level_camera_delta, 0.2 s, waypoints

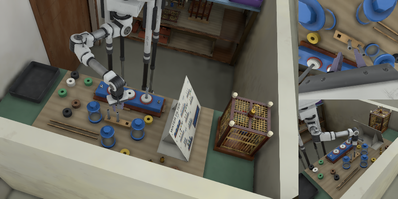R -96 1268 873, 1 100 0, -92 1 -40, 36. Base. Camera 1446, 5 80 60, 100 -7 0

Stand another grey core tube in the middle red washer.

R495511497500500500500
